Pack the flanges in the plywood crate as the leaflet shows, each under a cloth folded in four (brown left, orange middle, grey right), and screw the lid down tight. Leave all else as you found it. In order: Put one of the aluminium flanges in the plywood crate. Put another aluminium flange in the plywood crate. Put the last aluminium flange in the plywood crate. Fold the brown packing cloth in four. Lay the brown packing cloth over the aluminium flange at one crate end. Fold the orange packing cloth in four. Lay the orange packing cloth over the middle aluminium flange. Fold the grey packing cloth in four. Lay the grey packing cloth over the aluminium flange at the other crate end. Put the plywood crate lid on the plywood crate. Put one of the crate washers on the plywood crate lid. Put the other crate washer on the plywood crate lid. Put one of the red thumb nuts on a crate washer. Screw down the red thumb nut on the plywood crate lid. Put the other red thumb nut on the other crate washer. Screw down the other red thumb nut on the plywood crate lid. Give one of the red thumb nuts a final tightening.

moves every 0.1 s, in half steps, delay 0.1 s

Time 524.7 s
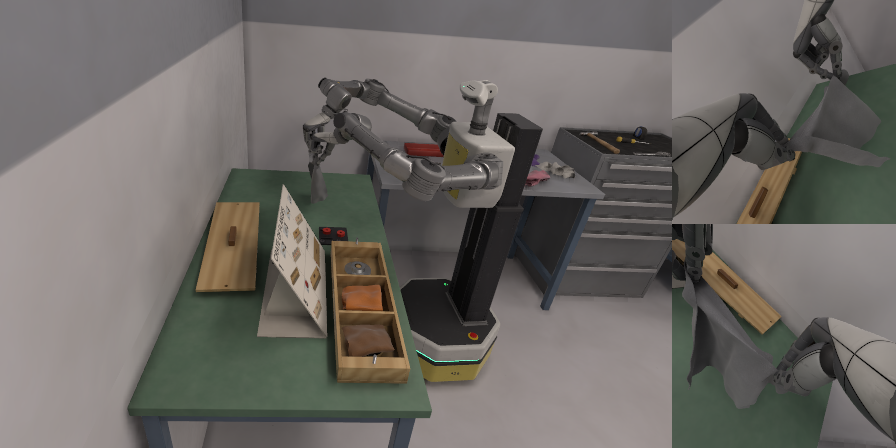C530 R487657668500600500405500469000t518545633i519558634m507549568r489546560e551614754 L492651621466594504577530443000t517457635i518443636m507452568r489453560e577626534

Rt503524489 L506502500502514524500t504469486
Rt503524489 L506500498502514524500t504469486
Rt503524489 L508500499500514524500t504469486
Rt503524489 L508500499500514524500t504469486
Rt503524489 L506502500502514524500t504469486e517516481
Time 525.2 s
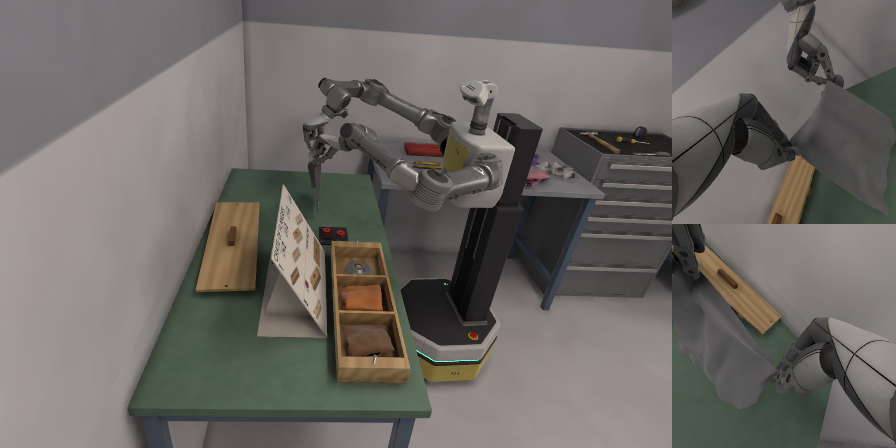C530 R487657668500600500405500469000t518545633i519558634m507549568r489546560e551614754 L492651621448585510561546435000t517457635i518443636m507452568r489453560e582631528

Rt503524489 L506502500502514522500t504469486e519496483
Rt503524489 L506500500502516522500t504469486e523460488
Rt503524489 L506500500502518522500t504469486e524428496
Rt503524489 L506500498503520520500t504469486e524410506
Rt503524489 L506500498503520520500t504469486
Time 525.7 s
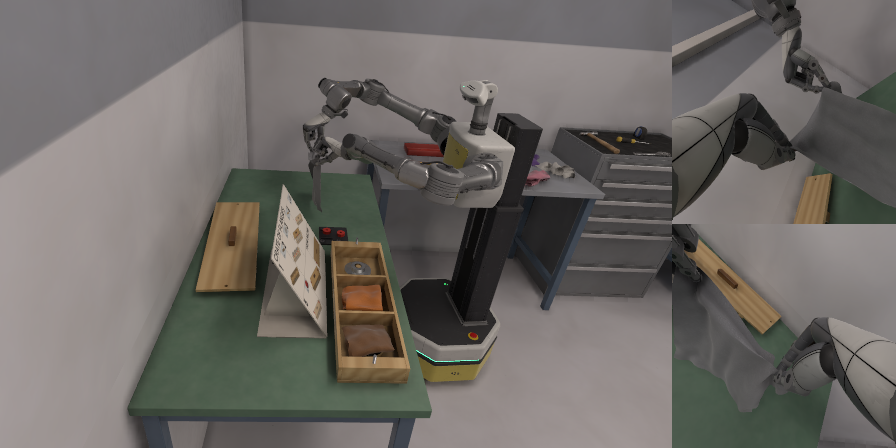C530 R487657668500600500405500469000t518545633i519558634m507549568r489546560e551614754 L492651621434572521540557428000t517457635i518443636m507452568r489453560e589618526

Rt503524489 L504500496505518520500t504469486
Rt503524489 L506504498505518518500t504469486
Rt503524489 L506504498503518518500t504469486e499470514
Rt503524489 L506502498501520520500t504469486e494500506
Rt503524489 L504502498503520518500t504469486
